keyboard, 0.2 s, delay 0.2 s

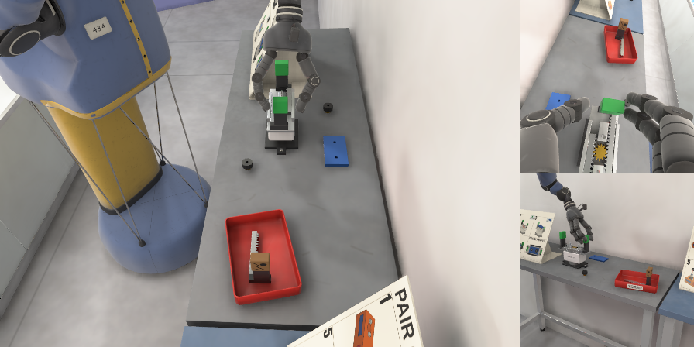R 24 554 746, -10 81 -58, -99 -14 -2, 58, tips 0 -40 177, 15 42 178, -15 40 178. Camera 719, -4 73 69, 100 5 0

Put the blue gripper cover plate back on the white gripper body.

> r7 x1
